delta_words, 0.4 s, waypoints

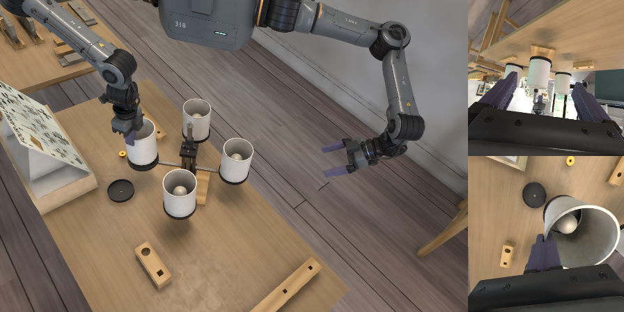R -233 848 719, 0 100 0, 36 0 93, 3. L 419 836 687, -78 62 7, -10 0 -100, 94. Base. Camera 1145, 10 77 63, 99 -12 0

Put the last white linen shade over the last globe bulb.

R left 1 down 3 close 3 L right 0 open 1 B500500500
